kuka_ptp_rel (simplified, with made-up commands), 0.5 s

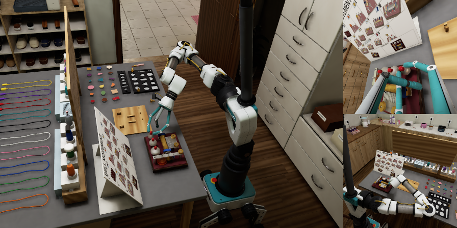R joints 113 79 -90 142 -107 49 24, 505 -106 89, 59 49 -64, -39 -52 -76, 46, tips 0 54 155, 17 9 198, -14 5 197. Torso joints 176. Base. Camera 758 982 1228, -23 -71 -67, -96 26 6

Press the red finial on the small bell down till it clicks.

PTP_REL {A1 0.63, A2 1.35, A3 0.52, A4 0.45, A5 1.83, A6 0.32, A7 -1.35}
GRIP(52.9)
SET_index({index_x 2.2, index_y 1.7, index_z 0.3})
SET_middle({middle_x -0.8, middle_y 3.0, middle_z 1.5})
